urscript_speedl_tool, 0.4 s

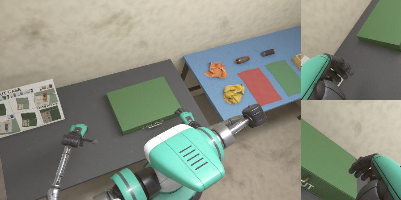R 357 1474 824, -18 90 39, -36 -43 83, 70, tips 15 4 124, 21 89 125, 4 89 125, -12 90 122, -27 91 108. L -196 1295 581, 0 100 1, -8 1 -100, 62, tips 15 -9 124, 21 -85 125, 4 -85 125, -13 -86 122, -28 -88 109. Base. Camera 1637, 10 83 54, 99 -12 0

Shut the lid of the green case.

speedl(in_tool([-0.018, 0.001, -0.010, 0.02, -0.01, -0.01]), a=5) # right
rq_move(35) # right
set_thumb([0.000, -0.015, 0.000]) # right
set_index([0.000, 0.014, 0.000]) # right
set_middle([0.000, 0.019, 0.000]) # right
set_ring([0.000, 0.015, 0.000]) # right
set_little([0.000, 0.016, -0.005]) # right
speedl(in_tool([0.000, 0.000, 0.000, 0.00, 0.00, 0.00]), a=5) # left
rq_move(92) # left
set_thumb([0.000, 0.000, 0.000]) # left
set_index([0.000, 0.000, 0.000]) # left
set_middle([0.000, 0.000, 0.000]) # left
set_ring([0.000, 0.000, 0.000]) # left
set_little([0.000, 0.000, 0.000]) # left
set_base([0.000, 0.000, 0.000])
